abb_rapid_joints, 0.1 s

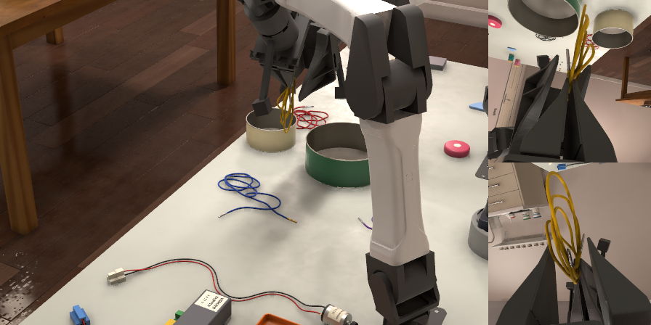R joints 30 0 114 3 44 -21, 375 15 198, 16 94 -31, -99 17 -1, 36. L joints 29 14 71 68 53 -49, 374 41 226, 3 -71 -71, 100 5 -2, 3. Camera -152 1158 785, 41 -76 -50, -88 -48 1
T_ROB_R: MoveAbsJ [30.4,0.0,113.5,3.1,43.6,-20.8], vmax, fine, tool0;
T_ROB_R: g_MoveTo 36.0;
T_ROB_L: MoveAbsJ [28.6,13.8,71.0,68.3,52.6,-48.8], vmax, fine, tool0;
T_ROB_L: g_MoveTo 3.2;

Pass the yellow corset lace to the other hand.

T_ROB_R: MoveAbsJ [30.4,0.0,113.5,2.9,43.6,-20.8], vmax, fine, tool0;
T_ROB_R: g_MoveTo 0.0;
T_ROB_L: g_MoveTo 0.0;
